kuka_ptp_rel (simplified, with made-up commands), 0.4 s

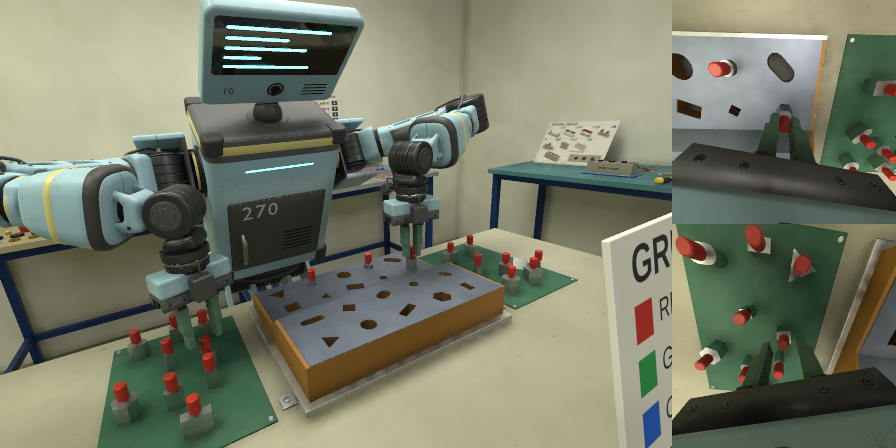R joints 127 57 -106 124 -88 81 -134, 417 -248 63, 0 0 -100, -35 94 0, 34. L joints 139 50 -115 129 -82 76 -117, 388 209 86, 0 1 -100, 21 98 1, 15. Torso joints 415. Base. Camera 945 -258 378, -85 43 -29, 47 88 -7

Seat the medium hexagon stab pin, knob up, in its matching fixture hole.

R: PTP_REL {A1 -1.01, A2 0.07, A3 -0.43, A4 0.06, A5 -1.20, A6 -0.76, A7 0.14}
L: PTP_REL {A1 -1.32, A2 -0.27, A3 -0.53, A4 0.03, A5 -1.62, A6 -0.84, A7 0.57}
L: GRIP(11.0)
